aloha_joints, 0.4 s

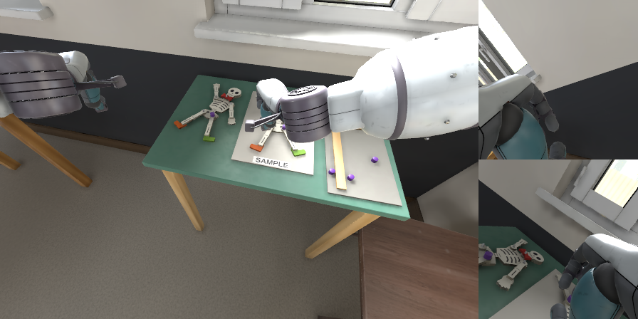R joints 138 43 -119 130 19 -67 105, 715 -58 68, 36 9 -93, 92 13 37, 13, tips 24 35 133, 26 82 135, 9 54 93. L joints 146 73 -118 135 25 -86 99, 688 381 148, 36 22 -91, -79 -45 -42, 8, tips 25 -38 133, 26 -79 136, 9 -54 93. Torso joints 275. Base. Camera 252 1 474, 59 1 -81, 2 -100 0
[2.556, 1.281, -2.068, 2.362, 0.441, -1.501, 1.736, 0.07, 0.025, -0.038, 0.133, 0.026, -0.079, 0.136, 0.009, -0.054, 0.093, 2.406, 0.759, -2.081, 2.265, 0.324, -1.171, 1.825, 0.11, 0.024, 0.035, 0.133, 0.026, 0.082, 0.135, 0.009, 0.054, 0.093, 0.275, 0.000, 0.000, 0.000]

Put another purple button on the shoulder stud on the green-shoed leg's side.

[2.556, 1.279, -2.068, 2.362, 0.441, -1.503, 1.736, 0.07, 0.025, -0.038, 0.133, 0.026, -0.079, 0.136, 0.009, -0.054, 0.093, 2.474, 1.059, -2.185, 2.354, 0.208, -0.889, 1.489, 0.10, 0.024, 0.035, 0.133, 0.026, 0.082, 0.135, 0.009, 0.054, 0.093, 0.275, 0.000, 0.000, 0.000]
